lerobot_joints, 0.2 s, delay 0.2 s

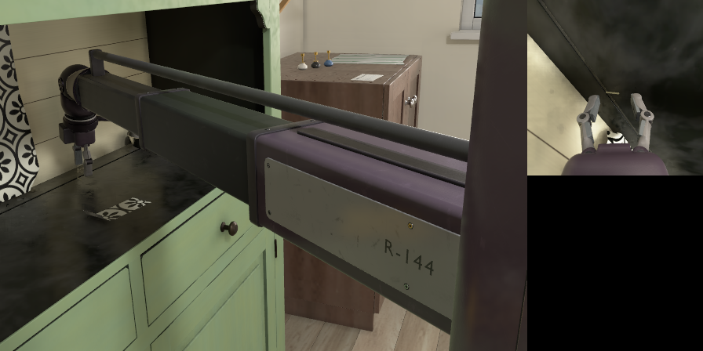R joints -12 279 279 0 -75 -93, 1114 229 32, 25 6 -97, -93 -25 -26, 44. Torso joints 581. Camera -110 292 402, 88 -35 -33, -38 -93 -3
{"j1.pos": -12.1, "j2.pos": 279.2, "j3.pos": 279.2, "j4.pos": 0.2, "j5.pos": -75.2, "j6.pos": -92.8, "grip.pos": 62, "t1.pos": 580.9}

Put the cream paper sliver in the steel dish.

{"j1.pos": -12.4, "j2.pos": 304.3, "j3.pos": 304.3, "j4.pos": 0.2, "j5.pos": -86.9, "j6.pos": -92.4, "grip.pos": 46, "t1.pos": 580.9}
